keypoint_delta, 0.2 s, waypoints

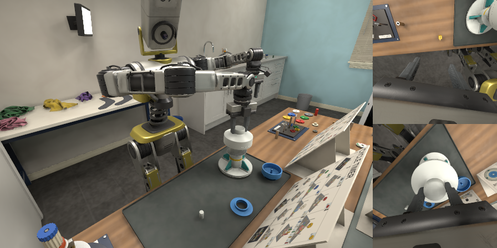R 213 367 676, 0 100 0, 96 0 27, 49. L 327 301 918, 1 100 0, -93 1 -38, 70. Base. Camera 578, -1 44 90, 100 3 0

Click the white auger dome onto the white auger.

R501513499507500503488501498 L501500500500501499500501499 B500500500
